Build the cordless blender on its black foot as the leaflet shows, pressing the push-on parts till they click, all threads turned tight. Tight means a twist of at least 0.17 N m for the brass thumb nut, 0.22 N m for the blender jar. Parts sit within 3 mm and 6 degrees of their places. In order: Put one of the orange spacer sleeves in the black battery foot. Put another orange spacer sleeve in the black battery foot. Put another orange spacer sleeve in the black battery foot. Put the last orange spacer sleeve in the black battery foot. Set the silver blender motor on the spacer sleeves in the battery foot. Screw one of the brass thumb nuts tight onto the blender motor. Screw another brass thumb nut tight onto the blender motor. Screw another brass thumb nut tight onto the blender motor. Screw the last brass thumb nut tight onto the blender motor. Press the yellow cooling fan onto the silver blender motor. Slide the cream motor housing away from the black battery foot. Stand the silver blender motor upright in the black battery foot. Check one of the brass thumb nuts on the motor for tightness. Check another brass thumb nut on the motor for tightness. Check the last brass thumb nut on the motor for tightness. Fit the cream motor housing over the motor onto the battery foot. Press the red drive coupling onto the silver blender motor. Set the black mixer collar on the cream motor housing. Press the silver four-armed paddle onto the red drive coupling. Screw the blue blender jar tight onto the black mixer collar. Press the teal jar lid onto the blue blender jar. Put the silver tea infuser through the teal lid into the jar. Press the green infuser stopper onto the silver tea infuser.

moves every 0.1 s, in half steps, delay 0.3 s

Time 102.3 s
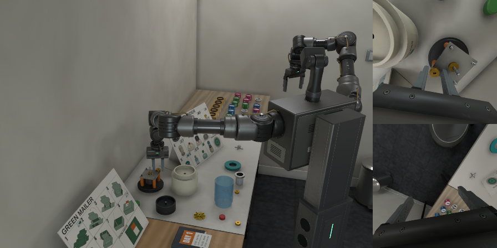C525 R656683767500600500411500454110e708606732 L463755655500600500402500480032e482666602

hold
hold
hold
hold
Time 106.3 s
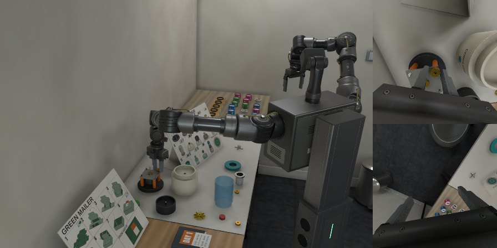C525 R656683767500600500411500454110e708607731 L463755655500600500585500448032e483662603

L500500500500364500500
L500500500500364500500
L500500500500366500500e502506500
L500500498500364500500
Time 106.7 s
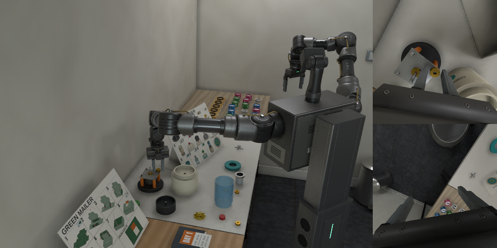C525 R656683767500600500411500454110e708607731 L463755655500600500595500533032e482664602

L500500500500364500500e502500500
L500500500500364500500
Re500502500 L500498500500366500500e500498502
L500500498500366500500
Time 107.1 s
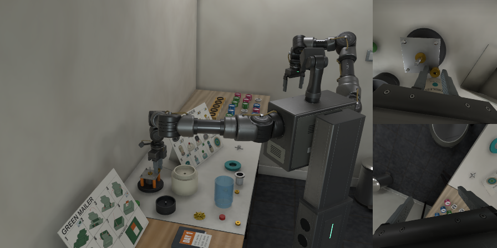C525 R656683767500600500411500454110e708607731 L463755655500600500534500594032e482665602

L500500500500366500500e501492502
L500500500500364500500
L500498502500366500500
L500500500500364500500e500500500
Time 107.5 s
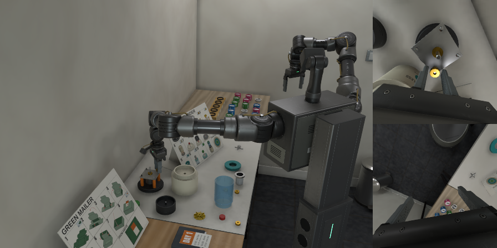C525 R656683767500600500411500454110e708607731 L463755655500600500448500586032e482666602

L500500498500364498500
L502500500500364498500
L500500500500372500468e500500500
L500500500500416500500
